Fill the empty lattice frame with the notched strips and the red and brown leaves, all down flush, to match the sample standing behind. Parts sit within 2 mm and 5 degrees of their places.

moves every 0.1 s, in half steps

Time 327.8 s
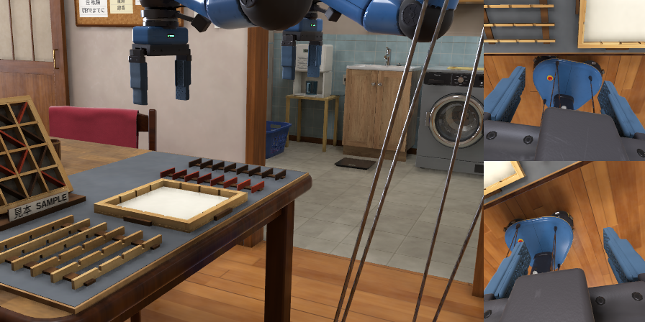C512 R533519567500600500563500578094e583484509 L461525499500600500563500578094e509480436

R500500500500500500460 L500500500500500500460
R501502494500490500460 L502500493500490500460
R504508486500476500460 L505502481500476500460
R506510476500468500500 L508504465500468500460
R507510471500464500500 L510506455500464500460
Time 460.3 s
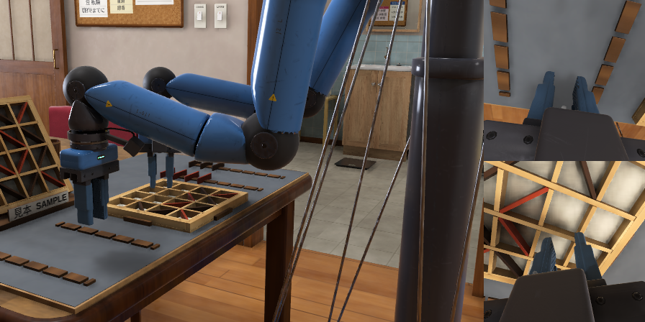C512 R454580553499600500400499497027e533528554 L433576479500600500547500588026e509535463

R538500589501526497500
R537500592502526499500
R539500591502526499500
R539500591500526500500
R537500592500526500500
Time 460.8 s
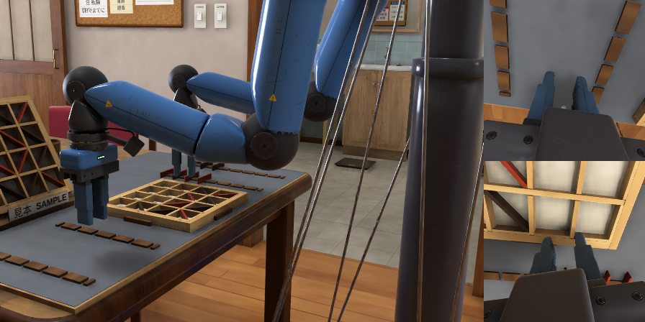C512 R465580578499600499402500522027e542531561 L433576479500600500547500588026e509535463

R536502590502526499500
R538508589502526499500
R536512585502526499500
R528512567502524499500
R517510543500520500500
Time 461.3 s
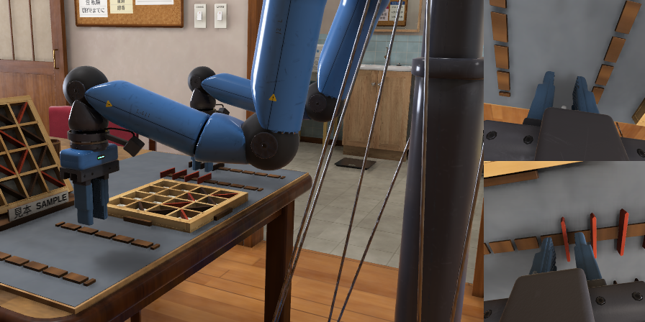C512 R473583599500600500410500543027e546532567 L433576479500600500547500588026e509535463

R508506518
R503500505502502499500
hold
hold
R499518498
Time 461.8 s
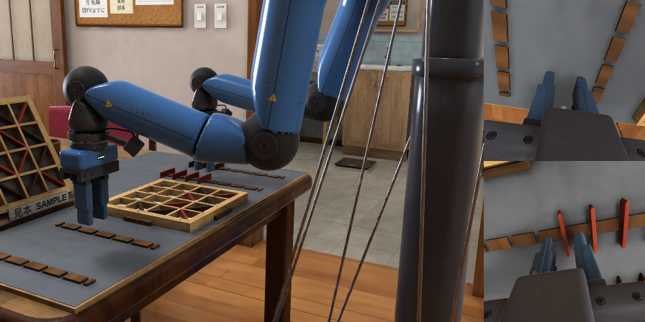C512 R474584602500600500412500547027e546532567 L433576479500600500547500588026e509535463

R498534496
R499528498
R500516500
R500508500
hold
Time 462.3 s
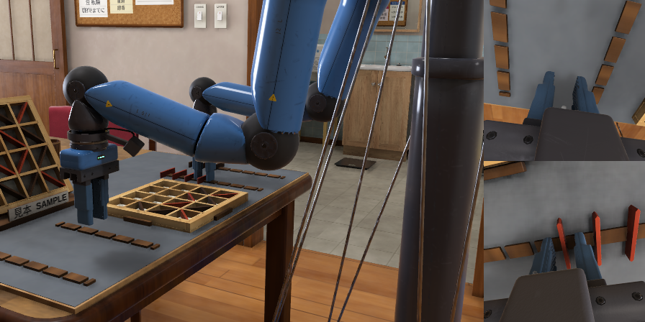C512 R474590601500600500412500547027e546532567 L433576479500600500547500588026e509535463

hold
R500498500500500500473
hold
hold
hold
hold
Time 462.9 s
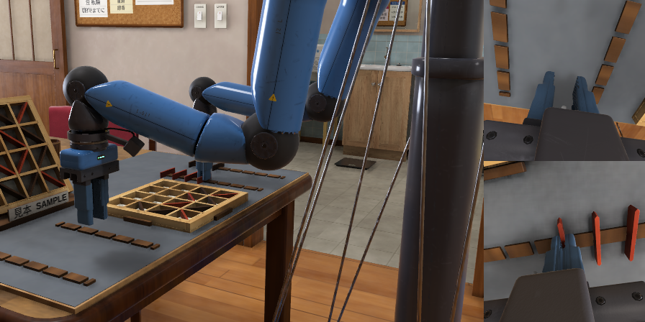C512 R474589601500600500412500547004e546532567 L433576479500600500547500588026e509535463

hold
hold
hold
R500478500
R500458496500498500500
R493460479500488500500
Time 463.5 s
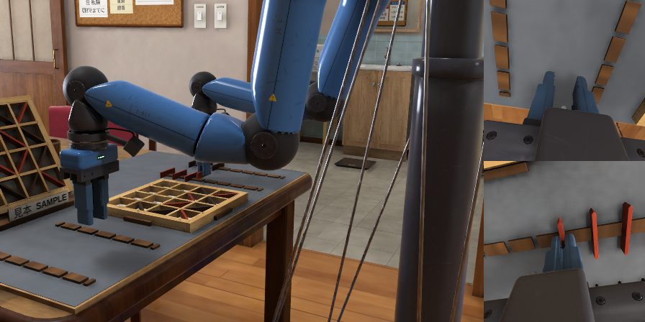C512 R474585601500600500412500547004e546532567 L433576479500600500547500588026e509535463

R485470456500478500500
R475482434500472500500
R469494419500470500500
R466498414498470501500
R466498414498470501500
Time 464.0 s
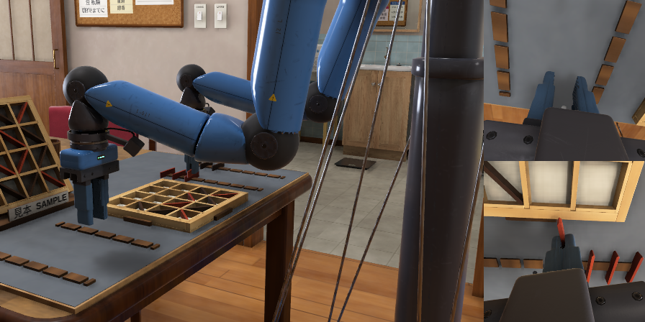C512 R467581582500600501403500522004e544531563 L433576479500600500547500588026e509535463

R466498414500470500500
R466500414500470500500
R466500414498470501500
R466500414498470501500
R468504413497470499500
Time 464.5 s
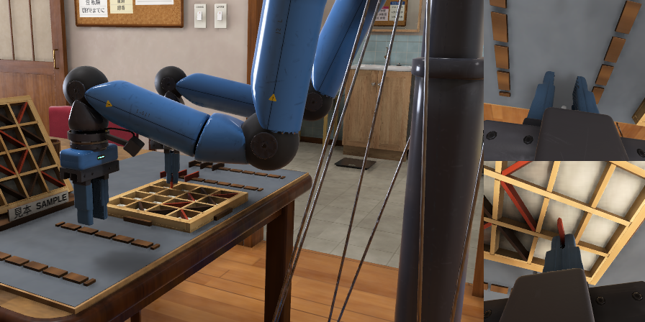C512 R457581558500600501400500493004e537529556 L433576479500600500547500588026e509535463

R468508417500470500500
R474510437500474500500
R484510459498478501500
R494506481498488501500
hold
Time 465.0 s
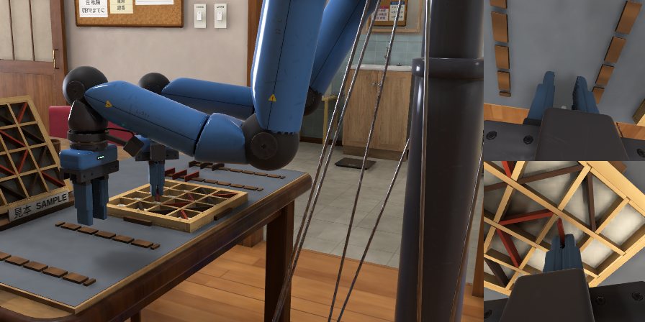C512 R451583543500600500404500472004e531526551 L433576479500600500547500588026e509535463

hold
hold
hold
R499502503
R499508503
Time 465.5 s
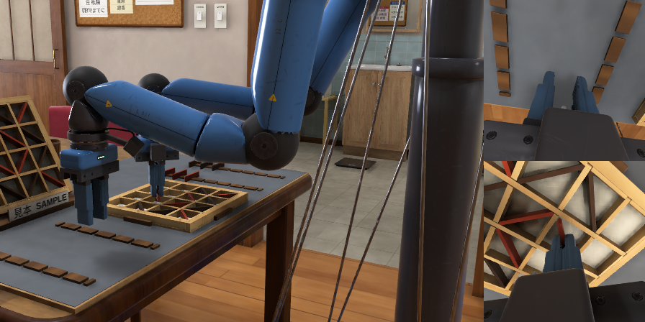C512 R451584543500600500404500472004e531526552 L433576479500600500547500588026e509535463

R500512500
R500514500
R500516500
R502516499
R500512500
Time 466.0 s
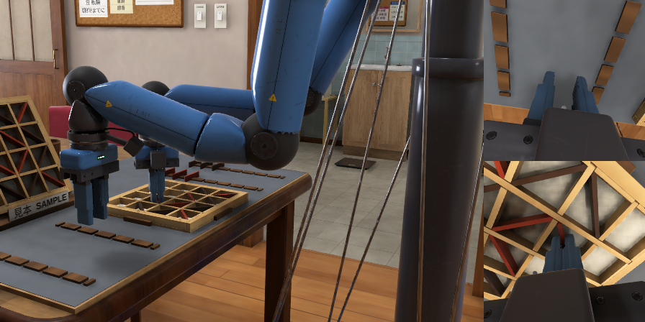C512 R451588543500600500404500472004e531526552 L433576479500600500547500588026e509535463

R500508500
hold
hold
R500502500500500500514
R500502500500500500510
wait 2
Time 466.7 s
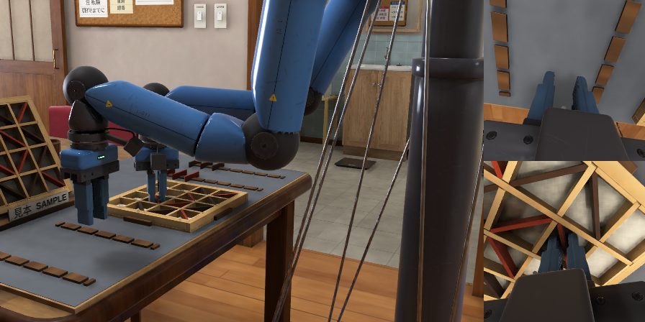C512 R451589543500600500404500472018e531526552 L433576479500600500547500588026e509535463

hold
hold
R502498499
hold
hold
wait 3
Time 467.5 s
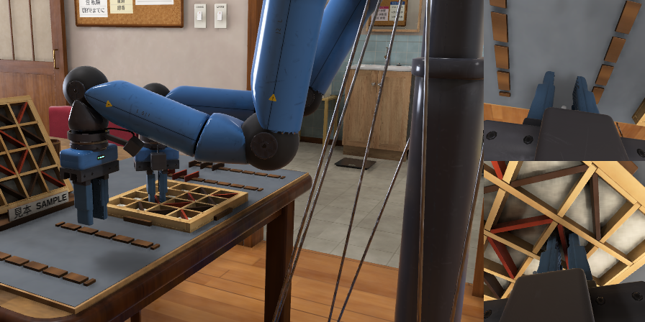C512 R451588543500600500404500472014e531526552 L433576479500600500547500588026e509535463

R500476500
R500456504500502500513
R505462522500512500500
R512476546500522500500
R516488571500528500500
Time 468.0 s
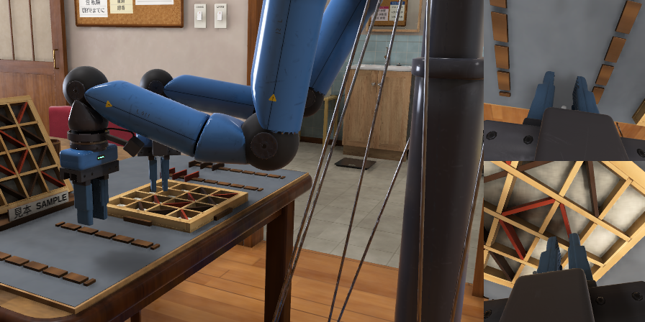C512 R453581548500600500402500480021e532527553 L433576479500600500547500588026e509535463

R519496588500530500500
R520500594500530500500
R520500594500530500500
R522500593500530500500
R522500593502530499500
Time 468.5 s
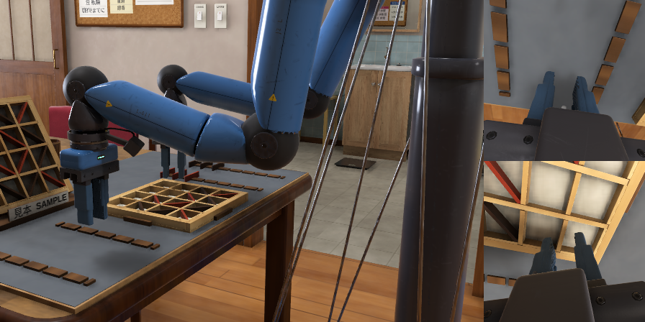C512 R458580574499600499400500510027e537529561 L433576479500600500547500588026e509535463

R522500593502530499500
R520500594500530500500
R520506594500530500500
R520512590502530499500
R515514569502526499500
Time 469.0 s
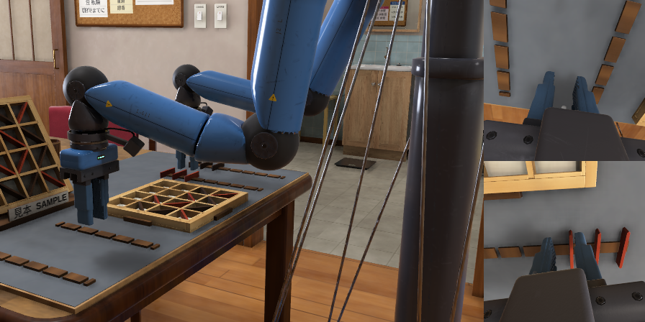C512 R464581598500600499407500535027e538528569 L433576479500600500547500588026e509535463

R510510543502522499500
R504504520
hold
R500500500501500502500
hold
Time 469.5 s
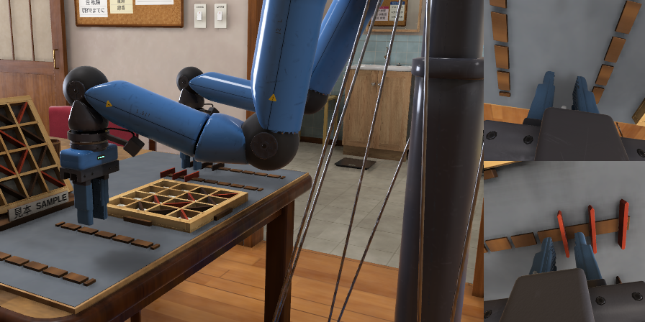C512 R465583606500600500412500547027e537528572 L433576479500600500547500588026e509535463

R500502500
R499516498
R499530498
R502528499
R500516500
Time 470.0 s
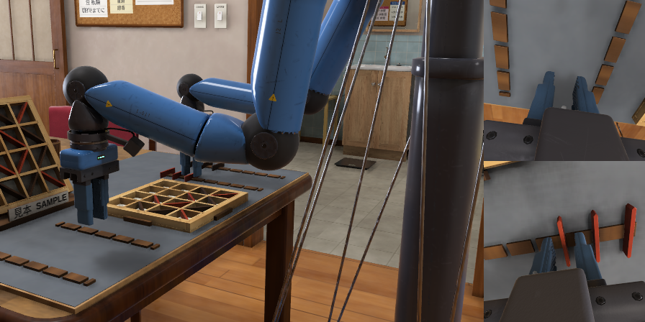C512 R465588606500600500412500547027e538528571 L433576479500600500547500588026e509535463

R500508500
hold
hold
R500498500500502500473
hold
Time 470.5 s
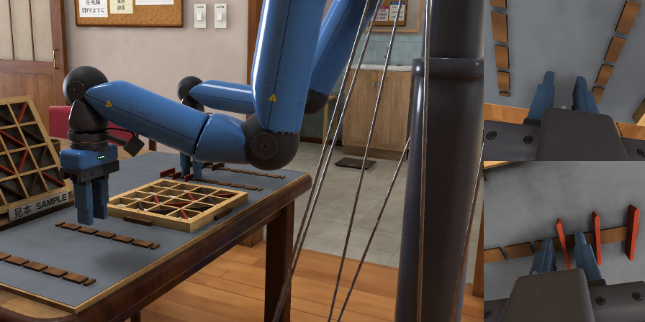C512 R465589606500600500412500548027e538528571 L433576479500600500547500588026e509535463

hold
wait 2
R500500500
hold
hold
R500478500
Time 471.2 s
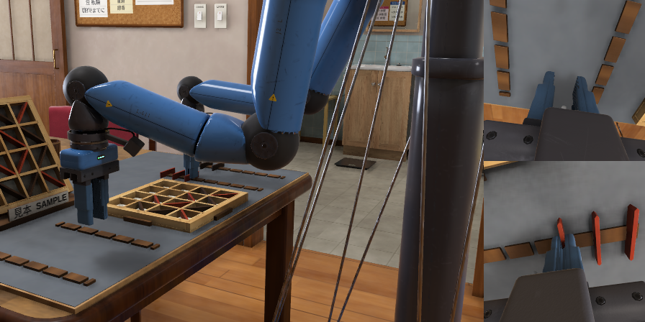C512 R465589606500600500412500548004e538528571 L433576479500600500547500588026e509535463

R500458496500502500500
R496460477500514500500
R494470455499526498500
R490482432499532498500
R488492415500534500500
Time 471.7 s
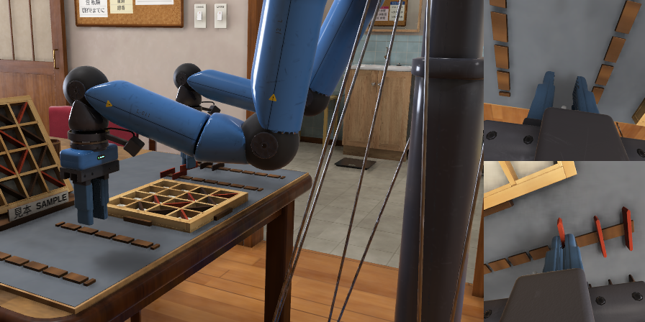C512 R464581597500600500422500562004e538529568 L433576479500600500547500588026e509535463

R488498408500536500500
R488500408498536501500
R487500411498536501500
R488502408498536501500
R488504408498536501500
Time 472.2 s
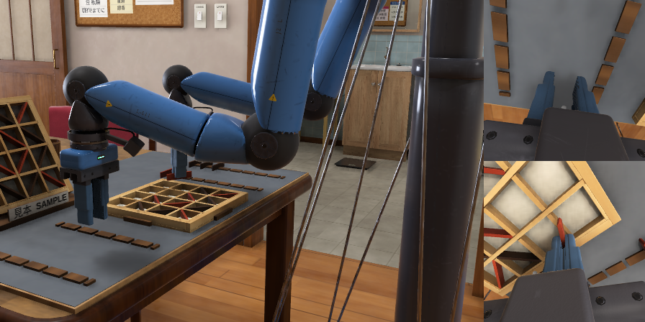C512 R460581571500600501448499585004e539530560 L433576479500600500547500588026e509535463

R488508413499534498500
R491510434499530498500
R493510458498526501500
R497506481498516501500
hold
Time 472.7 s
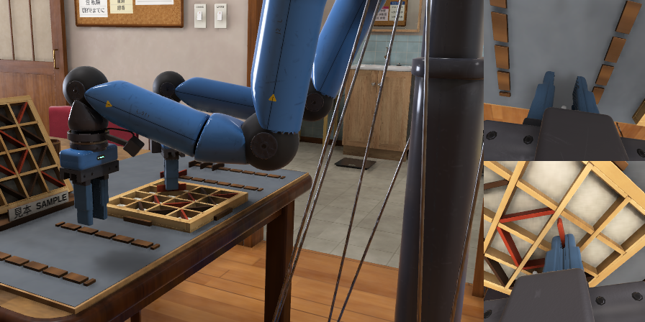C512 R458583555500600500471500596004e538530556 L433576479500600500547500588026e509535463

hold
hold
R500506500
R498514501500498500500
R498516501
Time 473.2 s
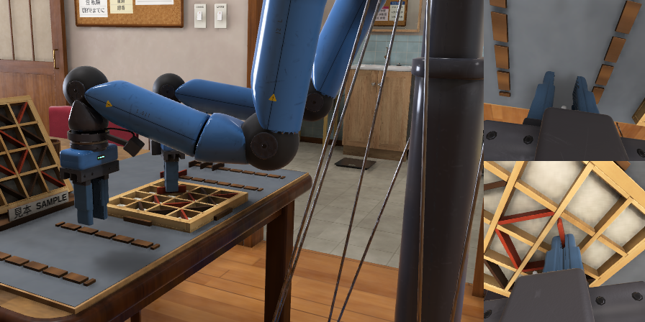C512 R458585556500600500471500596004e537530556 L433576479500600500547500588026e509535463

R498516501
R500516500
R500514500
hold
hold
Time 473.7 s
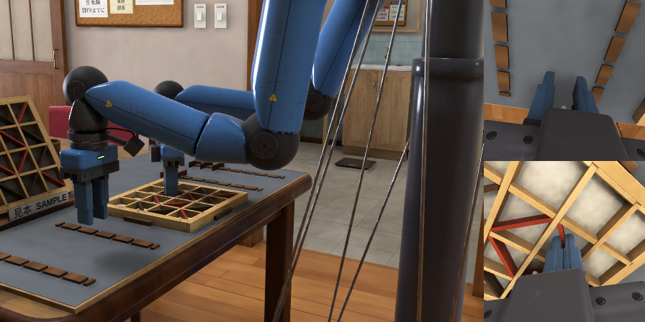C512 R458588556500600500471500596004e537529556 L433576479500600500547500588026e509535463

hold
R500502500500500500515
R500502500501500502510
hold
hold
hold
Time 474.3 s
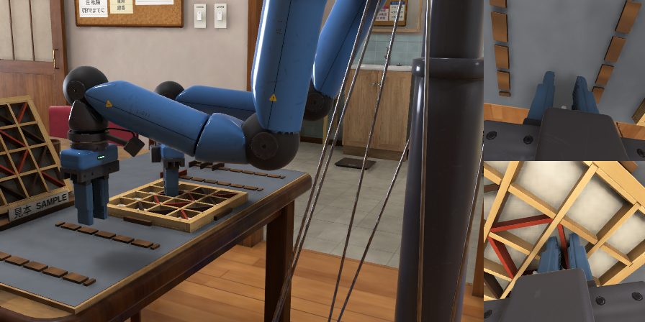C512 R458589556500600500471499596014e538530556 L433576479500600500547500588026e509535463

hold
hold
hold
R502476499
R502456504500498500513
R507462526500490500500
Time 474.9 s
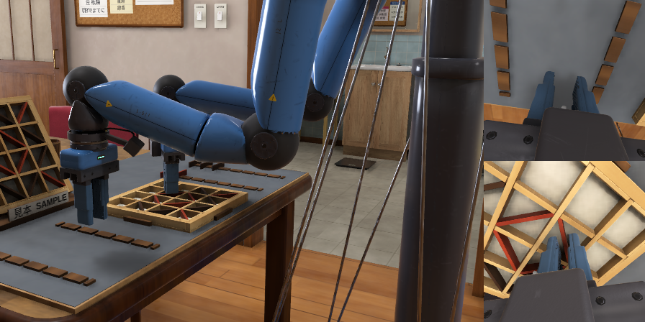C512 R458584556500600500470499595014e538530556 L433576479500600500547500588026e509535463

R515476551499480498500
R525488578499476498500
R531496597500474500500
R530500604500474500500
R530500604500474500500
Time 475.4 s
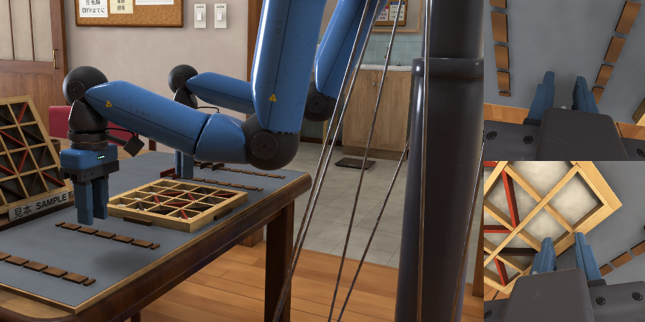C512 R464580578500600499450500586027e542531562 L433576479500600500547500588026e509535463

R533500605502474499500
R532500603502474499500
R530500604502474499500
R531500606503474501500
R530500604503474501500
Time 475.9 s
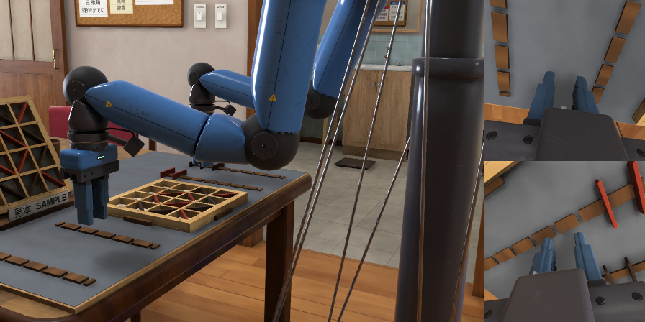C512 R473580607500600500429500571027e544530570 L433576479500600500547500588026e509535463

R530500604500474500500
R530506604500474500500
R528512601502474499500
R522512577502478499500
R515510549503482501500
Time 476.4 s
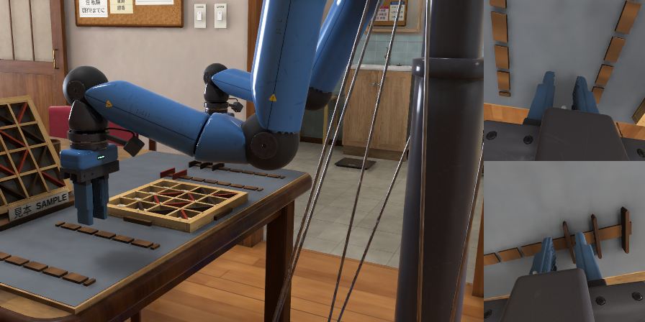C512 R481583634500600499414501552027e541527582 L433576479500600500547500588026e509535463

R505504522503490501500
R503500505
hold
hold
R497518499500498500500
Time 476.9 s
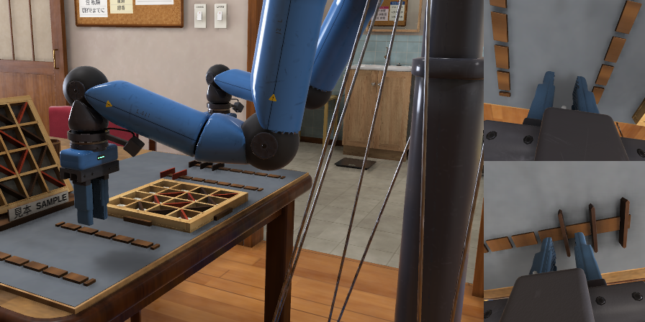C512 R482583637500600500412500548027e541526583 L433576479500600500547500588026e509535463

R496534497
R498528496
R499516498
hold
hold
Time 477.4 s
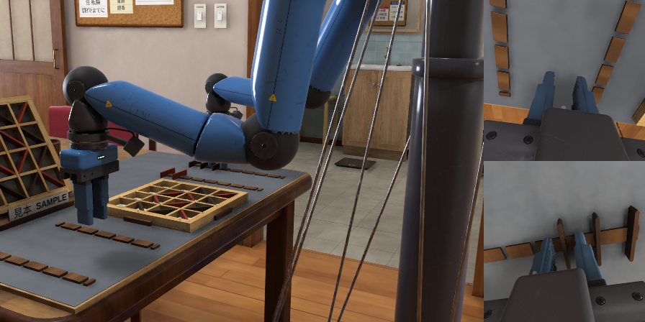C512 R482589637500600500412500547027e541526583 L433576479500600500547500588026e509535463

R501500502500500500473
hold
hold
hold
hold
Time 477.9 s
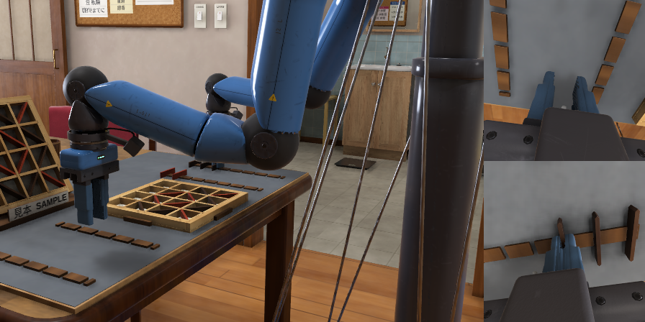C512 R482590637500600500412500547004e541526583 L433576479500600500547500588026e509535463

hold
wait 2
R499478498
R499458494500502500500
R495458475500512500500
R488468449500524500500
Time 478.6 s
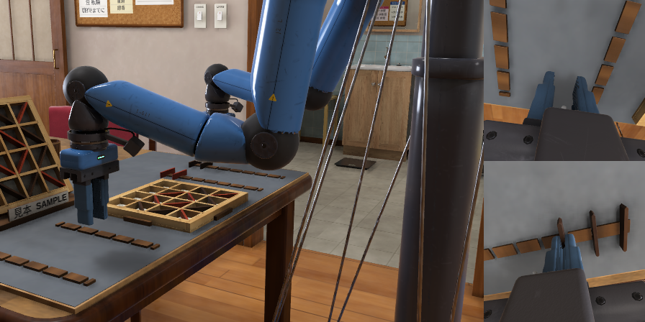C512 R481582633500600500415500553004e541527581 L433576479500600500547500588026e509535463

R480482422500528500500
R476494403499530498500
R475498397497530499500
R475500397498530501500
R473500398500530500500
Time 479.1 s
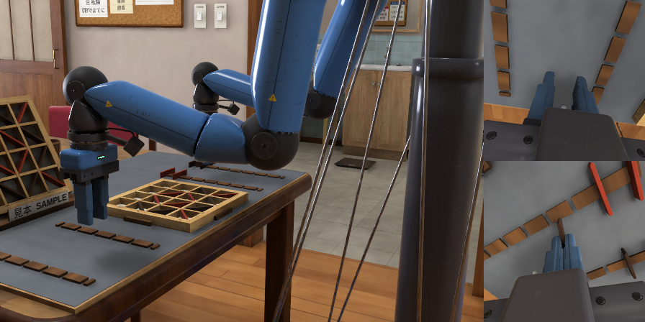C512 R474580606500600501434500575004e544531570 L433576479500600500547500588026e509535463

R472500396498530501500
R474500395498530501500
R475502397498530501500
R473506398498530501500
R475510402497530499500
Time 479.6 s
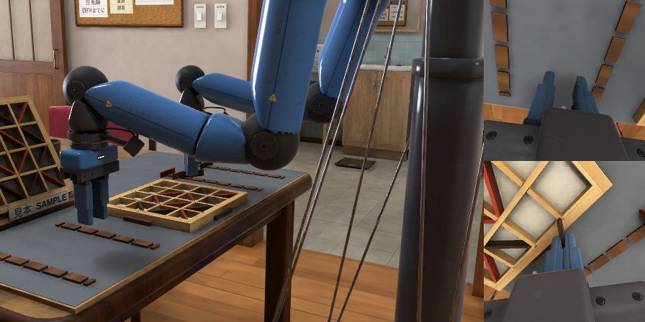C512 R467581580500600501456499590004e545532562 L433576479500600500547500588026e509535463

R481512424499528498500
R487510452500522500500
R495506478498512501500
hold
R500500500
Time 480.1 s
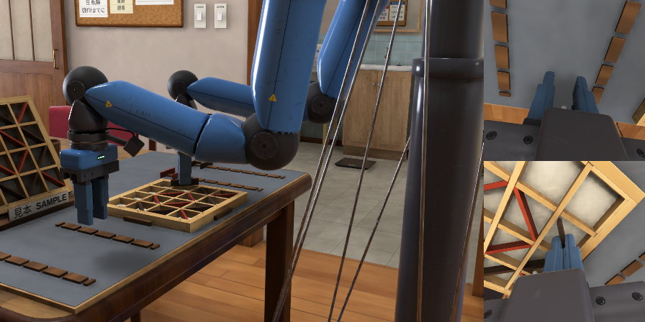C512 R464583568500600500471500596004e543531559 L433576479500600500547500588026e509535463

hold
hold
R500506500
R500512500
R500516500
R500518500
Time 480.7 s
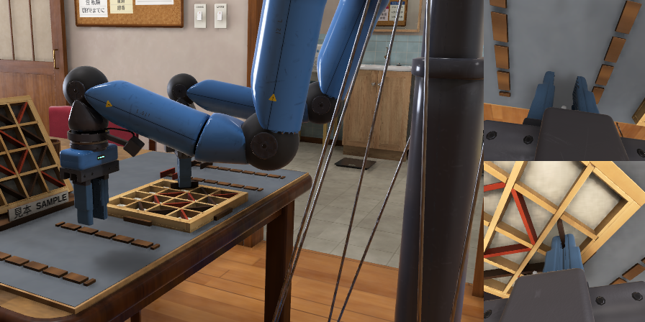C512 R464586568500600500471500596004e543531559 L433576479500600500547500588026e509535463

R500516500
R500514500
hold
hold
R502502499500500500514
R502502499500500500510
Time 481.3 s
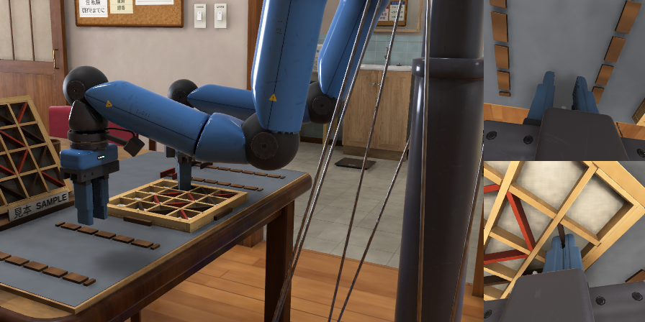C512 R464588568500600500471500596004e544532559 L433576479500600500547500588026e509535463

hold
hold
hold
hold
hold
hold
